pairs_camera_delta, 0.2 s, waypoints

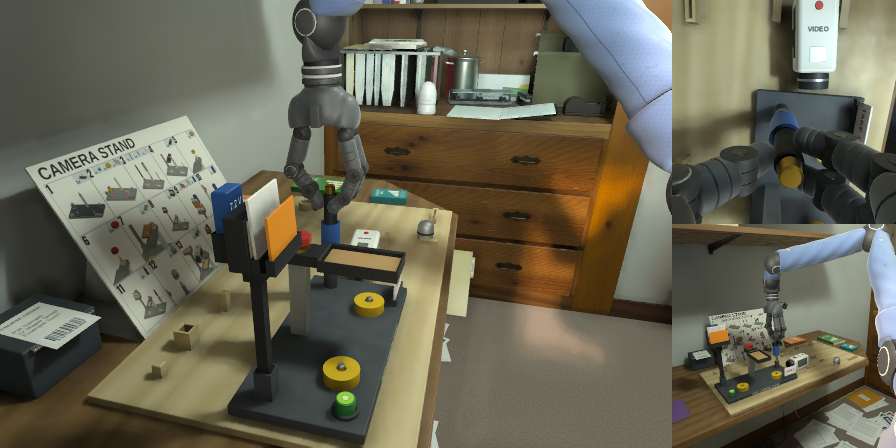R -13 -42 792, 4 93 36, 97 5 -25, 10, tips 0 -18 176, 15 17 178, -15 13 178. Base. Camera 461, 0 -92 -39

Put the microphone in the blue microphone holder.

position x=+1 y=+0 z=+0 rotation rx=+0.0 ry=+0.6 rz=+0.2 grip=+4 thumb thumb_x=+0 thumb_y=-2 thumb_z=-1 index index_x=+0 index_y=+3 index_z=-1 middle middle_x=+0 middle_y=+3 middle_z=-1 | base forward=+0 left=+0 turn_left=+0.0
